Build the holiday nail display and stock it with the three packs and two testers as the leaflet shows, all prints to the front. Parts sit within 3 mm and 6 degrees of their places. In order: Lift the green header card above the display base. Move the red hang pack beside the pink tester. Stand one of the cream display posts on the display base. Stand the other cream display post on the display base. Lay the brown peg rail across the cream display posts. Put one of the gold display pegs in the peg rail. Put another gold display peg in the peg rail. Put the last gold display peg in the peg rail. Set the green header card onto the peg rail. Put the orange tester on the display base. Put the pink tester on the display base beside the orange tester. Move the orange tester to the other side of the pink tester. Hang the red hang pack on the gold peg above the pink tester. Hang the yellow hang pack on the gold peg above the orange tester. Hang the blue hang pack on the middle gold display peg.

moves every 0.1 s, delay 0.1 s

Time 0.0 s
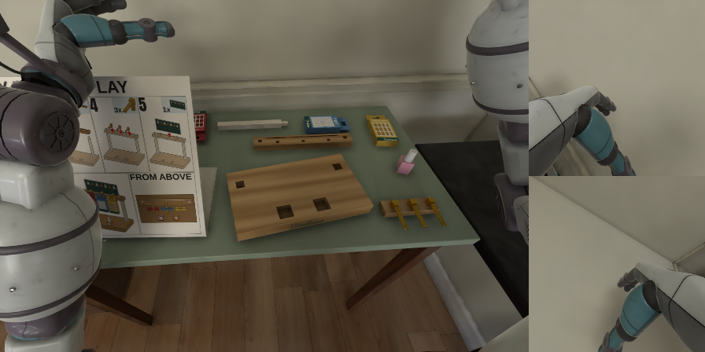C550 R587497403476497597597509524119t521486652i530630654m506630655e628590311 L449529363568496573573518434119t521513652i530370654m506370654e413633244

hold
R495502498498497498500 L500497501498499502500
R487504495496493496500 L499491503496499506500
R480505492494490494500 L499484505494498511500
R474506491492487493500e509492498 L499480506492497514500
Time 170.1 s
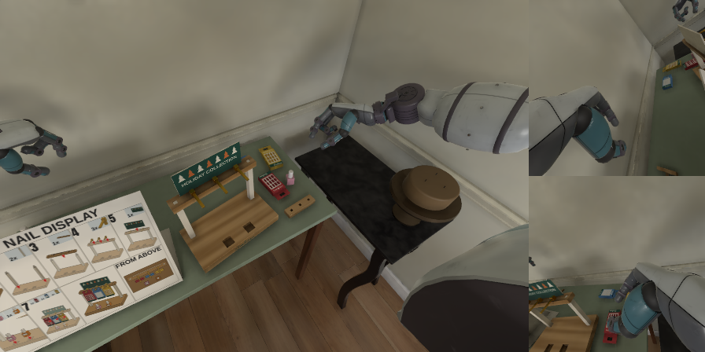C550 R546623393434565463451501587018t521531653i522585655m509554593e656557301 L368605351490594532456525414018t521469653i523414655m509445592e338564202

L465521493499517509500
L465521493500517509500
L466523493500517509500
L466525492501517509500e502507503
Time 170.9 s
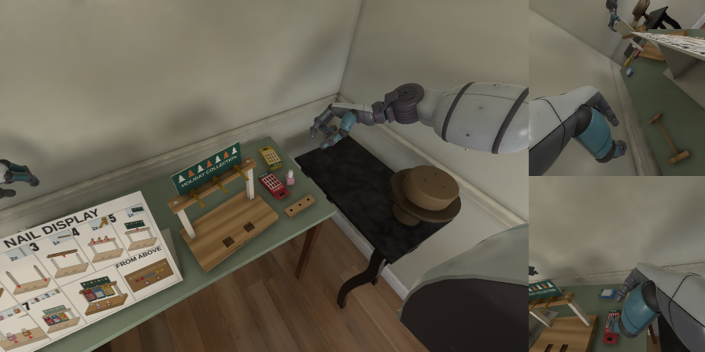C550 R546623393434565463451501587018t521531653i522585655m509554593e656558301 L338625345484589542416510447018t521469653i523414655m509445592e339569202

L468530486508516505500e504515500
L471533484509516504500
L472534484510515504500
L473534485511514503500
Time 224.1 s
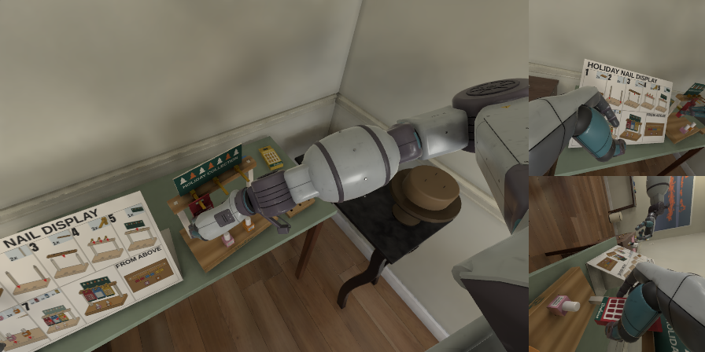C550 R462646334456572554421497439036t521519654i522597655m509555581e610568344 L376637254566564539550501413015t522467653i523416655m509446593e399590107

Rt500495500i500505500
Rt500492500i500508500m500500506
Rt500492500i500507500m500500507
Rm500500508
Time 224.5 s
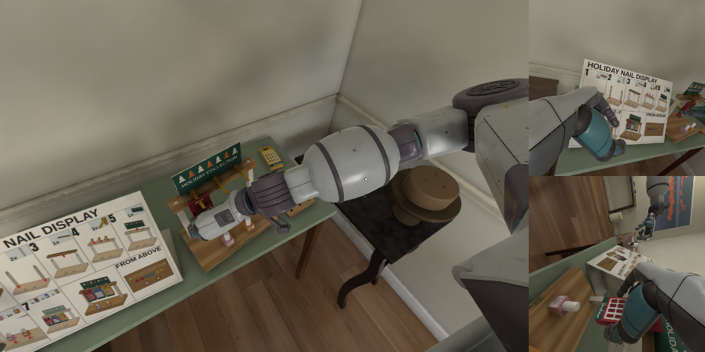C550 R462646334456572554421497439044t521514654i522603655m509554585e610568344 L376637254566564539550501413015t522467653i523416655m509446593e399590107

Rm500500506
hold
hold
hold
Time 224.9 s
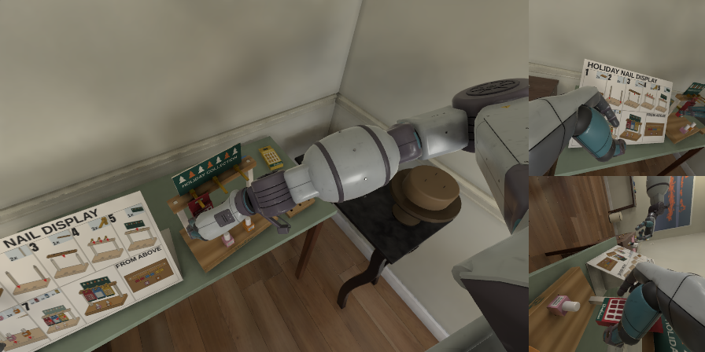C550 R462646334456572554421497439049t521510654i522605655m509554592e610568344 L376637254566564539550501413015t522467653i523416655m509446593e399590107

Rm500500501
hold
R503495495
R510487488
R520482483499502499500
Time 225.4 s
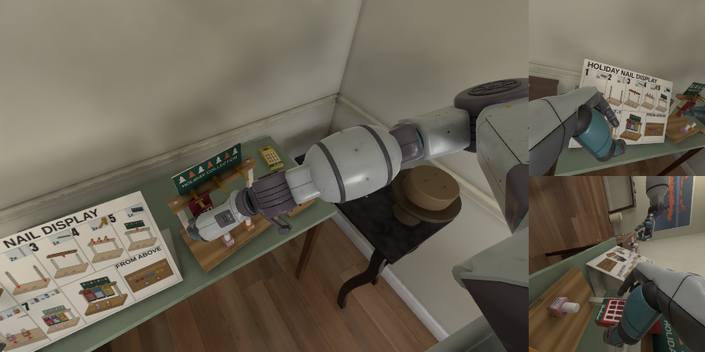C550 R463644332456572554421497439049t521510654i522605655m509554593e611568343 L376637254566564539550501413015t522467653i523416655m509446593e399590107

R528481482497505498500
R532489489495509497500
R530503502492513496500e522495486
R528513512491515495500
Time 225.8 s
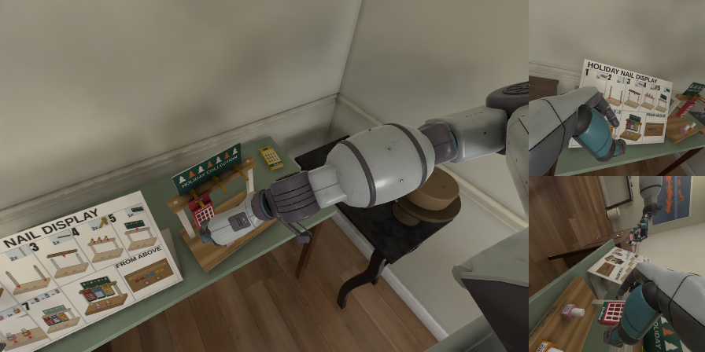C549 R475639327463576554415497447049t521510654i522605655m509554593e620564338 L376637254566564539550501413015t522467653i523416655m509446593e399590108

R526515516491515495500
R528514516491515494500
R532511519492516493500
R536506523493516492500
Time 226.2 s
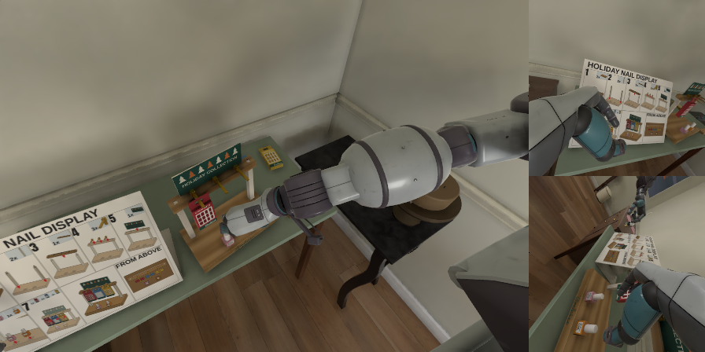C550 R488645333481585549405498467049t521510654i522605655m509554593e628563333 L376637254566564539550501413015t522467653i523416655m509446593e399590107

R539502526494515491500
R541496529496513489500e516478490
R541491530498511488500e514476491
R539487532499509488500
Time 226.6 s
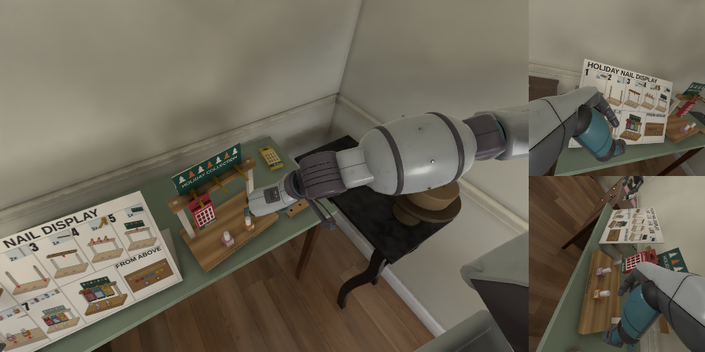C550 R506645344503590544401509487049t521510654i522605655m509554593e636557327 L376637254566564539550501413015t522467653i523416655m509446593e399590107

R537486534498507489500
R533487539497505489500
R526490545495503490500
R517495551492502492500
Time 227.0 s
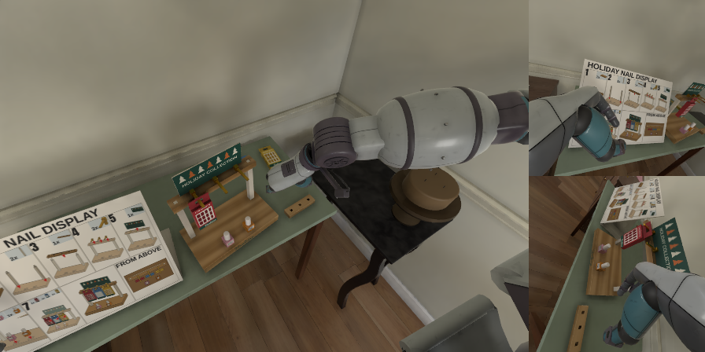C549 R522640360520589540403524496049t521510654i522605655m509554593e641549323 L376637254566564539550501413015t522467653i523416655m509446593e399590108

R508499555489500494500
R499503556487498496500e472493527
R492507556485497499500e464497532
R487509555485497500500e461503532
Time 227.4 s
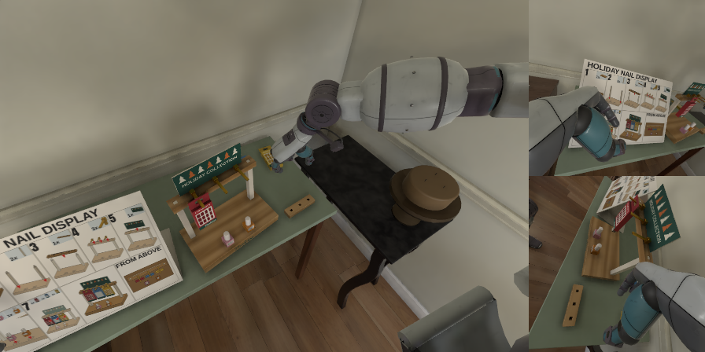C550 R525640382526593525405529490049t521510654i522605655m509554593e634546330 L376637254566565539550501413015t522467653i523416655m509446593e399590108

R486512553485496502500e457511531
R485514552486495504500e455516529
R486518551487494505500e452521527
R487524547489492507500e451528523
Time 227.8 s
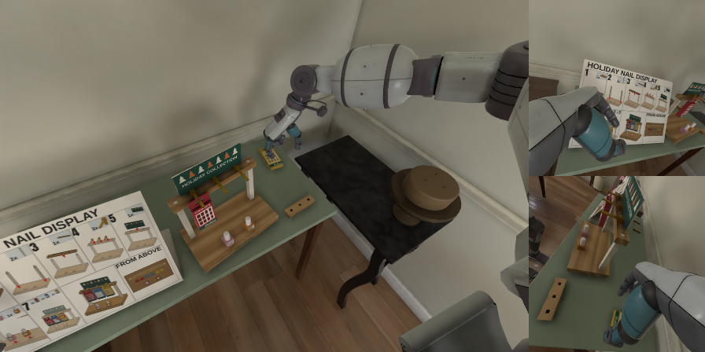C550 R519646404521598505405521478049t521510654i522605655m509554593e616549343 L376637254566565539550501413015t522467653i523416655m509446593e399589107

R487526544491492510500e450533518
R490531537493492511500e451536514
R492534529495493510500e453535510
R495533519497496507500e462529506
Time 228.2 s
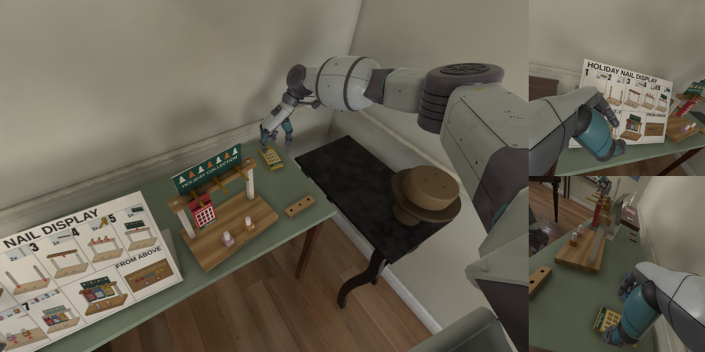C550 R513658421506600493407503464049t521510654i522605655m509554593e594563352 L376637254566565538550501413015t522467653i523416655m509446593e399589107

R498529509
R501521502501499500500
hold
R501502500
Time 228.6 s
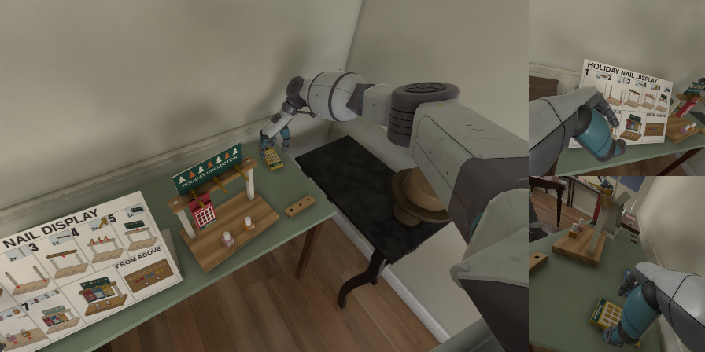C550 R512668424501600491408497461049t521510654i522605655m509554593e582573353 L376637254566565539550501413015t522467653i523416655m509446593e399589107

hold
hold
hold
hold
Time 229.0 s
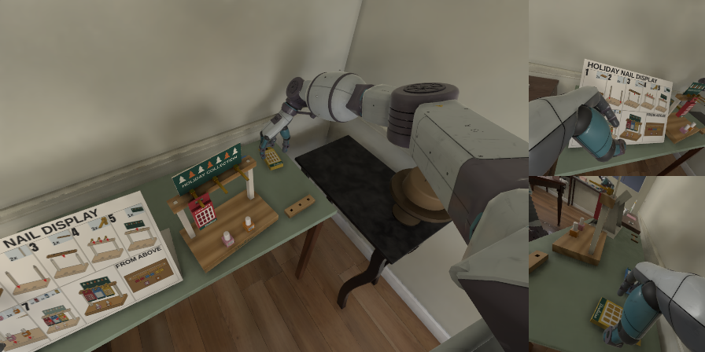C550 R512668424502600491408498461049t521510654i522605655m509554593e582574353 L376637254566564539550501413015t522467653i523416655m509446593e399590107

hold
R499507501
R498515503500501499500
R498519502
R499515502
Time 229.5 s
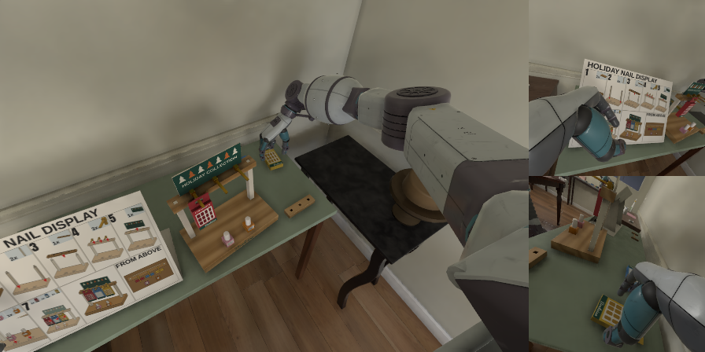C550 R512672425502600491407499462049t521510654i522605655m509554593e580576353 L376637254566565539550501413015t522467653i523416655m509446593e399590107

R500512500501500500500
R501510500
R501505500
hold
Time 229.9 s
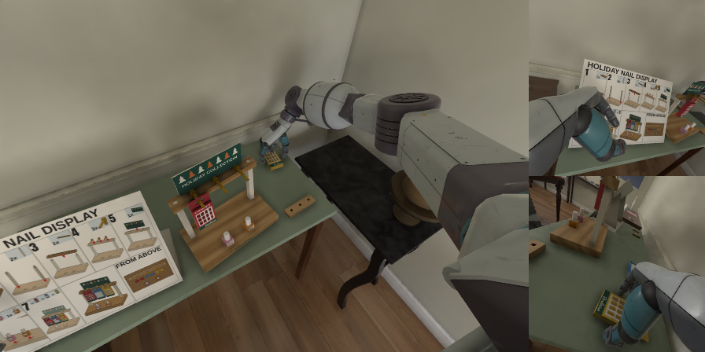C550 R512677425502600492407499462049t521510654i522605655m509554593e577579353 L376637254566565539550501413015t522467653i523416655m509446593e399590107

hold
Rt500501500i499499500
Rt500504500i499496500
Ri500496500
Rt500504500i500496500
Rt500504500i500496500
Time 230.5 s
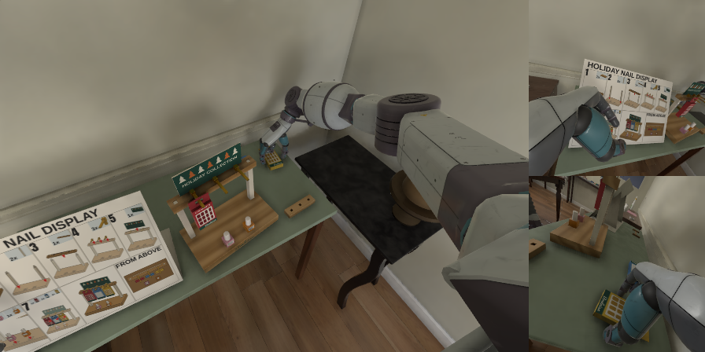C550 R512677425502600492407499462044t521513654i521602655m509554593e577579353 L376637254566564539550501413015t522467653i523416655m509446593e399590107

Rt500504500i500495500
Ri500495500
Rt500504500i500494500
Rt500504500i501494500
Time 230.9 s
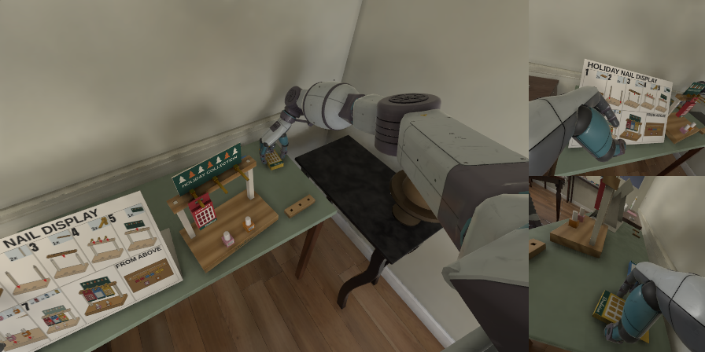C550 R512677425502600492407499462038t521517654i521597655m509554593e577579353 L376637254566564539550501413015t522467653i523416655m509446593e399590107

Rt500504500i500498500
Ri501495499m500500499
Rt501507499i501491499m500500496
R500498500t501511498i501487498
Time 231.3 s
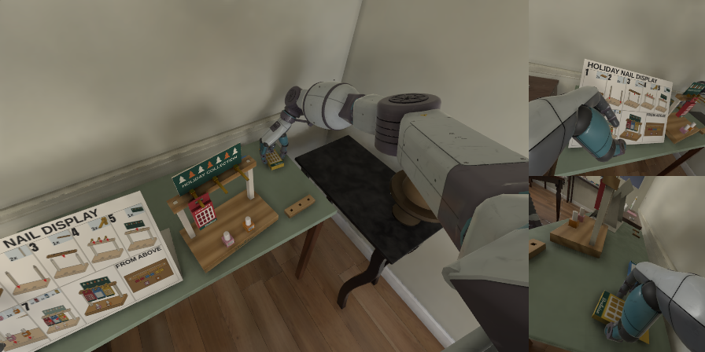C550 R512677425502600492407499462035t521519654i522593655m509554592e577579353 L376637254566564539550501413015t522467653i523416655m509446593e399590107

R500487500i501488498m500500496e507489502
R500475498501500500500t501514498i502487498m500500496
R504472489505499500500m500500496
R506478477510497501500m500500496
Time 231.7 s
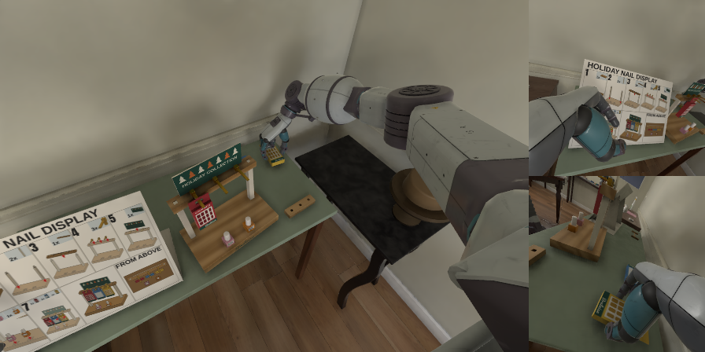C550 R512670424503600494407500462033t521519653i522592655m509554587e581575353 L376637254566564539550501413015t522467653i523416655m509446593e400590107

R509484468513496503500
R510490461516495504500t501513499m500500496e563481478
R511495458517495504500e559482475
R509494457517495505500m500500496
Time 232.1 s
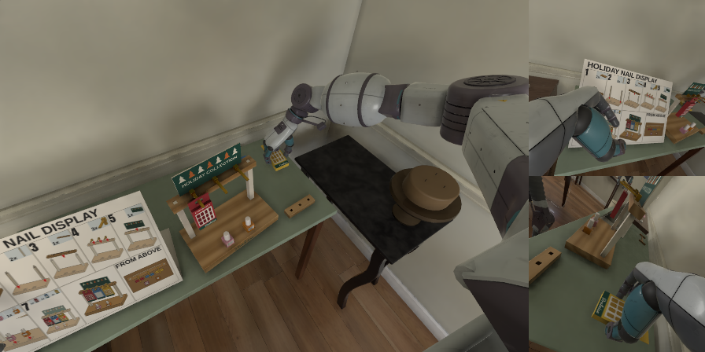C550 R515665411500599515410507457033t521520653i522592655m509555582e605566347 L376637254566564539550501413015t522467653i523416655m509446593e399590107

R509495458517494506500
R508496459517494507500m500501498
R507495460516494508500e540492470
R505495461515495510500e536493471
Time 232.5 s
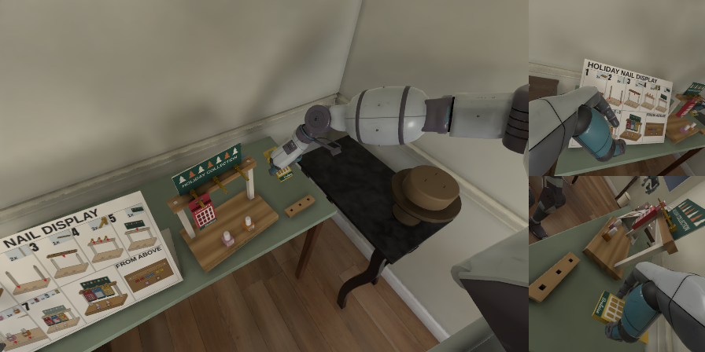C550 R518662395491591540413511453033t522520653i522592655m509555579e626562334 L376637254566564539550501413015t522467653i523416655m509446593e399590107

R504495463514495511500e533496470
R503495465514494512500e529498471
R502493468515494512500
R502497467515495511500
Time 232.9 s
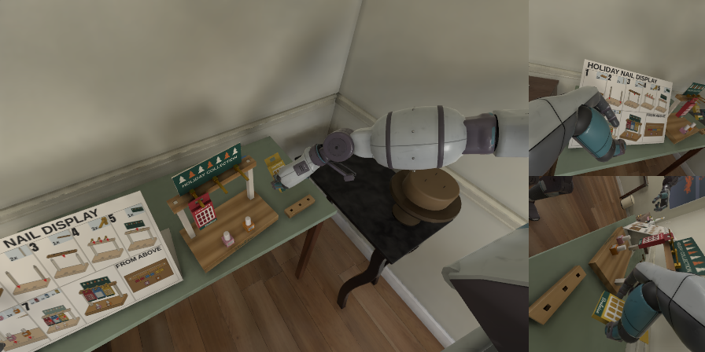C550 R519659380474578557415509448034t522520653i522592655m509555579e641559322 L376637254566564539550501413015t522467653i523416655m509446593e399590107

R501497471513497509500
R500497478510498507500
R499498483508498505500
R498498484508498505500e503492498
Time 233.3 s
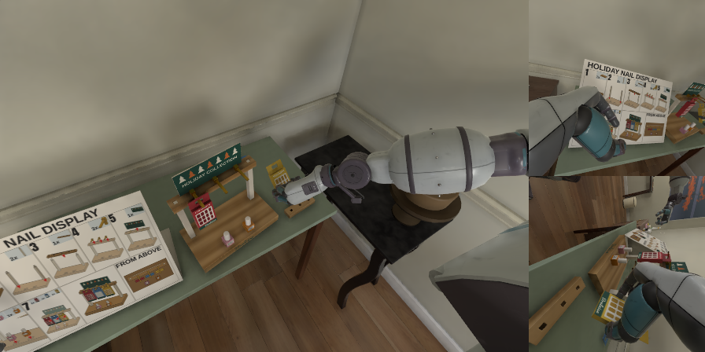C550 R519657370463563569416509447034t522520653i522592655m509555579e648558313 L376637254566564539550501413015t522467653i523416655m509446593e399590108

R497497481509498506500e502490500
R496495476513498507500
R494496470515498509500
R488492468515496512500
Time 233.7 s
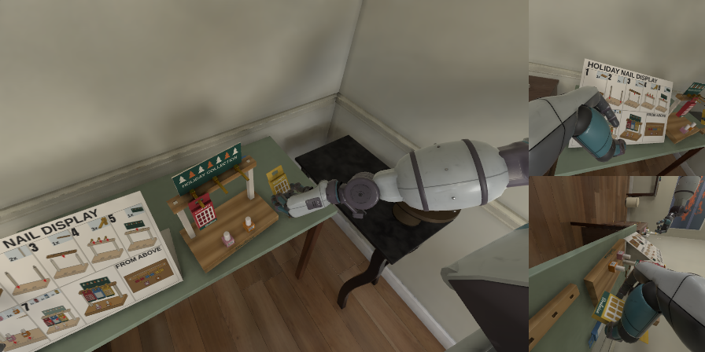C550 R518655361456547577417511446034t522520653i522592655m509555579e650556311 L376637254566564539550501413015t522467653i523416655m509446593e400589107

R481491468513495513500
R475489470511494514500
R470488474509493515500
R468489480508493514500
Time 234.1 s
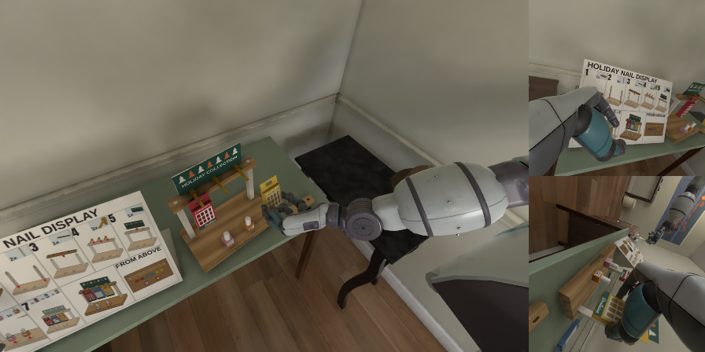C550 R509649349444523580419505442034t522520653i522592655m509555579e649561311 L376637254566564539550501413015t522467653i523416655m509446593e399589107

R470492490506494511500
R476495504504496506500
R485498511
R493500508
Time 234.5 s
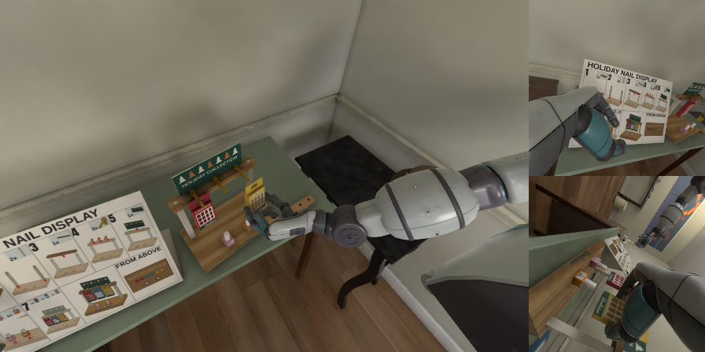C550 R497645346436509577423500436034t522520653i522592655m509555579e642568317 L376637254566565539550501413015t522467653i523416655m509446593e399589107

hold
hold
hold
hold
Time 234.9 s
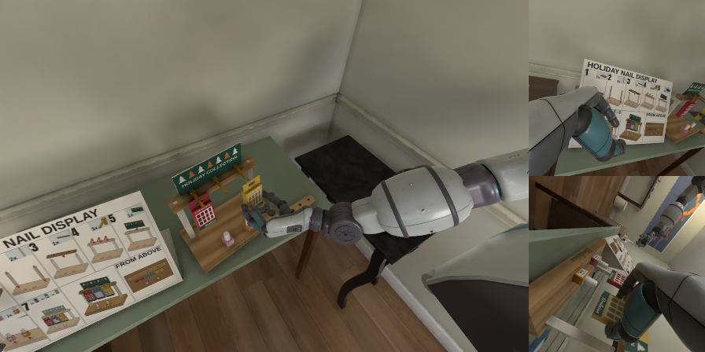C550 R496646348436509576423500436034t522520653i522592655m509555579e641569319 L376637254566564539550501413015t522467653i523416655m509446593e399589107

hold
R496500504500502501500
R492500507500503502500
R490500509
R491500510
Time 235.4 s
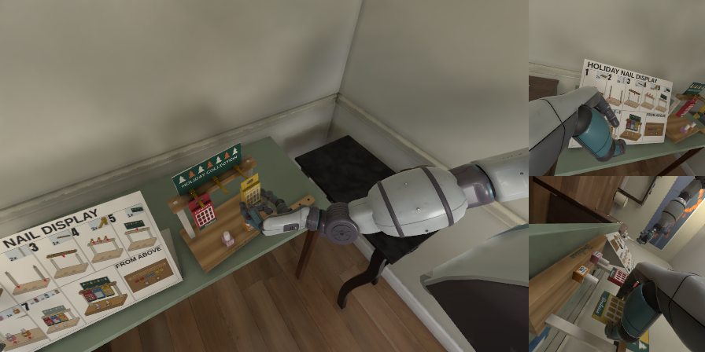C550 R494645350438508578422498438034t522520653i522592655m509555579e640570319 L376637254566564539550501413015t522467653i523416655m509446593e399589107

R491499510
R492499510e492500508
R493500508
R494500507
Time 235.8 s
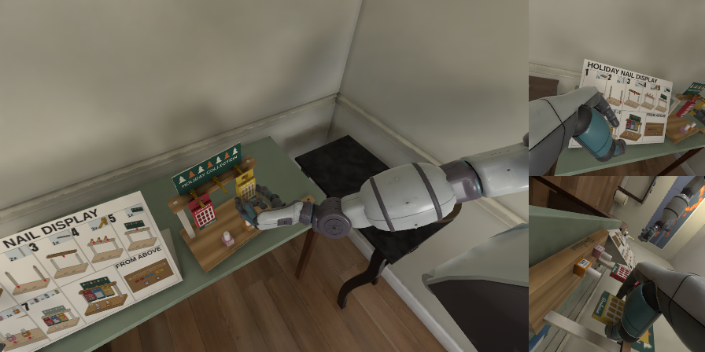C550 R490645354438508578422498438034t522520653i522592655m509555579e637571322 L376637254566565539550501413015t522467653i523416655m509446593e399589107

hold
hold
R500500500
hold
